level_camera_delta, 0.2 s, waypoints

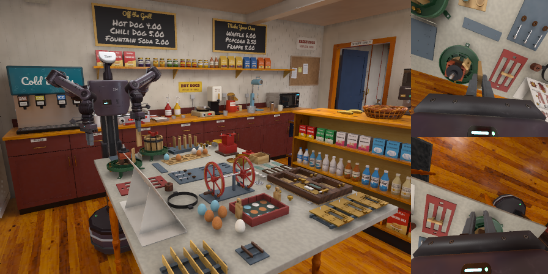R -695 365 1472, 1 100 0, -83 0 56, 18. L -444 316 1633, 0 100 0, 70 0 -71, 10. Base. Camera 621, 0 22 98, 100 1 0

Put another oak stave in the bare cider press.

R460502460499512500500 L447510485500532500490 B500500500
